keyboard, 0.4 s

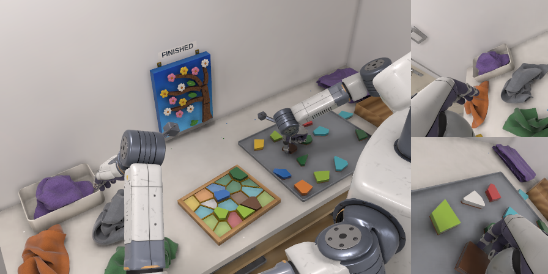R 285 1007 1153, 0 100 0, 57 0 82, 25, tips 15 18 124, 15 73 125, 7 43 72, -10 40 64, -21 39 58. L -213 670 626, 0 100 0, 79 0 -61, 96, tips 15 12 123, 21 -106 124, 4 -106 125, -12 -107 122, -28 -104 102. Base. Camera 1028, -3 63 77, 100 5 0

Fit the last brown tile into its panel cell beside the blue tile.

R> a5 r26 s5 q4 x16 thumb 1 3 0 index 0 -3 0 middle 0 0 -3 ring 0 0 -2 little 0 1 -3
